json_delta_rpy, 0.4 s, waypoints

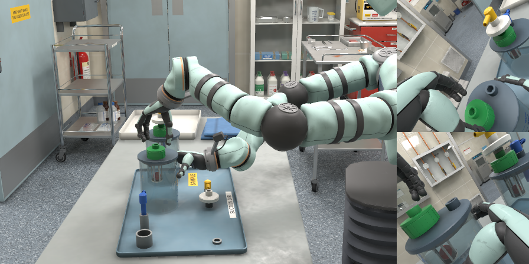R 645 208 107, 57 80 -21, 81 -58 0, 81, tips 12 -22 97, 18 107 92, 3 106 95. L 649 233 199, 2 0 -100, -95 30 -2, 54, tips 14 -6 105, 18 -73 105, 3 -73 105. Base. Camera 222 1432 620, 25 -92 -30, -97 -25 -2

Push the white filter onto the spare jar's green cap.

{"right": {"position": {"x": -36.1, "y": -49.4, "z": 13.4}, "rotation": {"roll": 0.1, "pitch": 0.0, "yaw": 0.0}, "thumb": {"thumb_x": 0.5, "thumb_y": -5.5, "thumb_z": -4.8}, "index": {"index_x": 0.0, "index_y": 0.3, "index_z": 0.2}, "middle": {"middle_x": 0.0, "middle_y": 2.2, "middle_z": -1.9}}, "left": {"position": {"x": -54.9, "y": -21.6, "z": -7.2}, "rotation": {"roll": -0.3, "pitch": -14.1, "yaw": -1.6}, "grip": 0.69, "thumb": {"thumb_x": -0.2, "thumb_y": 1.3, "thumb_z": -0.1}, "index": {"index_x": 0.0, "index_y": -0.8, "index_z": 0.0}, "middle": {"middle_x": 0.0, "middle_y": -0.8, "middle_z": -0.1}}, "base": {"forward": 0.1, "left": -0.7, "turn_left": 0.0}}
